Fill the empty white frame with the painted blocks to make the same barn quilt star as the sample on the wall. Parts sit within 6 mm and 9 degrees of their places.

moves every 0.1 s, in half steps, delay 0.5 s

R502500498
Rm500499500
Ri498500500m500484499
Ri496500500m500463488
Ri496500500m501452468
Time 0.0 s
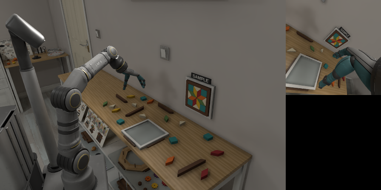C526 R487613504500600500597500525081t513490603i518589604m503590605e431587426

Ri497500500m502463463
Rm501483472
Rm501496487
Rm500499494
Rm500500496
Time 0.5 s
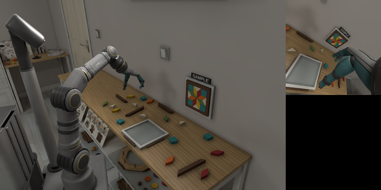C526 R487613504500600500597500525074t513490603i515589604m503563600e431587426

Rm500500497 B500503501
B500510505
B500520510
B500530516
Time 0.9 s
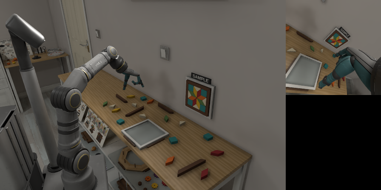C526 R487613504500600500597500525061t513490603i513589604m505537566e431587426

B500540521
B500548525
B500556529
B500563532
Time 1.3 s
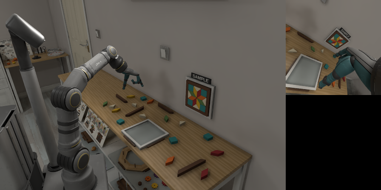C526 R486613506500600500597500525061t513489603i513589604m505537563e431587427

B499568535
B499572537
B498574539
B499575539
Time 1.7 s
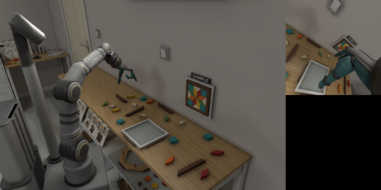C526 R476613527500600500595500531061t513489603i513589604m505537562e426587443

B499573538
R502498498 B499571536
B499567535
B499562532
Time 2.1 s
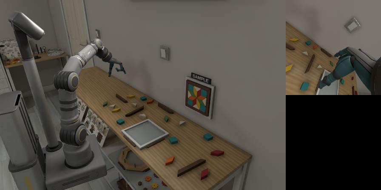C526 R457613560500600500591500540061t513489603i513589604m505537562e416587470

B500555529
B500547524
B500538520
B500528515
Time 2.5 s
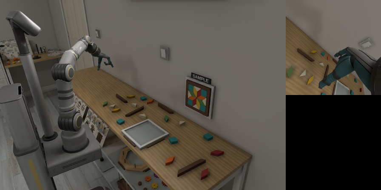C526 R433613592500600500587500550061t513489603i513589604m505537562e402587498

B500518510
hold
hold
hold
